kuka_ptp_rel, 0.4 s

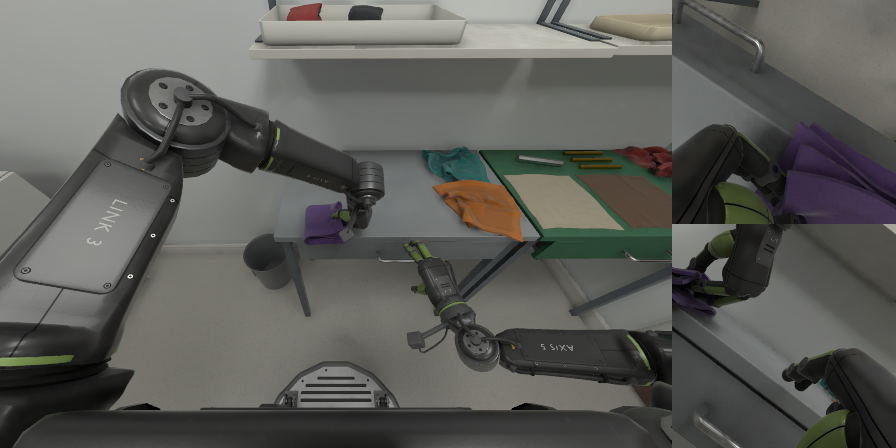R joints 44 67 -105 132 -55 -68 114, 391 -202 755, 67 13 -74, 72 13 68, 96, tips 15 -12 123, 24 106 124, 6 106 125, -10 40 66, -21 39 60. L joints 107 -5 -127 83 -92 57 160, 518 -9 805, 50 61 -61, -1 71 71, 2, tips 16 -34 126, 24 -50 126, 7 -52 127, -10 -43 56, -22 -42 51. Torso joints 315. Base. Head 0 50. Camera 99 -3 1280, 64 0 -77, 0 -100 0

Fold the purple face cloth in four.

R: PTP_REL {A1 0.02, A2 0.06, A3 0.01, A4 0.03, A5 0.00, A6 0.04, A7 0.03}
L: PTP_REL {A1 -1.78, A2 2.54, A3 3.71, A4 0.93, A5 -3.10, A6 3.43, A7 -0.48}
L: GRIP(11.8)
L: SET_thumb({thumb_x -1.3, thumb_y 21.2, thumb_z 5.0})
L: SET_index({index_x 2.7, index_y -19.7, index_z 3.4})
L: SET_middle({middle_x 0.9, middle_y -17.8, middle_z 2.7})
L: SET_ring({ring_x 0.2, ring_y 3.3, ring_z 6.8})
L: SET_little({little_x 0.0, little_y 1.9, little_z 6.3})
